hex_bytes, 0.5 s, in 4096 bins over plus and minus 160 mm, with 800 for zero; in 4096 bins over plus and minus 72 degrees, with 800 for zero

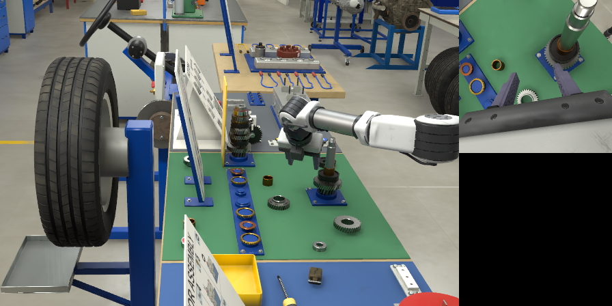R 227 628 1464, 22 82 54, 93 0 -37, 62. Base. Camera 748, 1 38 92, 100 -4 0

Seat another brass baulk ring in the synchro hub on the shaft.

7E32378CC8977FF729703800800800
